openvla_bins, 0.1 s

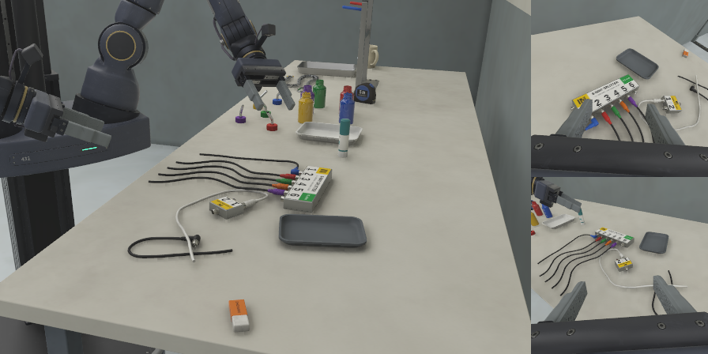R -290 -79 997, 84 30 46, 37 32 -87, 91. L 20 -162 1263, 38 80 -47, -84 7 -54, 73. Camera 483, 2 -93 -37

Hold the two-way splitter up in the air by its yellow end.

142 136 135 127 119 128 202 134 140 118 135 124 133 153
